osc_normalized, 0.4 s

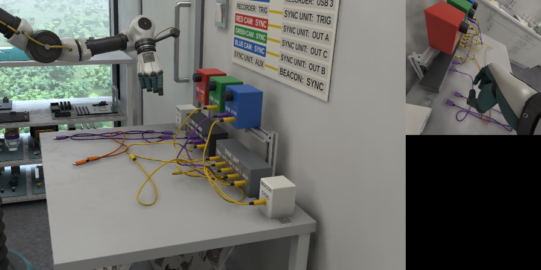R 564 -426 141, 18 -7 -98, -49 -87 -2, 4, tips 18 33 106, 18 62 108, 6 43 74, -10 40 66, -22 39 60. Base. Camera -246 -1630 494, 60 73 -31, 78 -63 3

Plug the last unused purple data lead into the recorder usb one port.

[0.000, 0.002, -0.213, 0.000, 0.000, 0.000, 0.91, 0.000, 0.000, 0.000, 0.000, 0.000, 0.000, 0.000, 0.000, 0.000, 0.000, 0.000, 0.000, 0.000, 0.000, 0.000, 0.000, 0.000, 0.000]
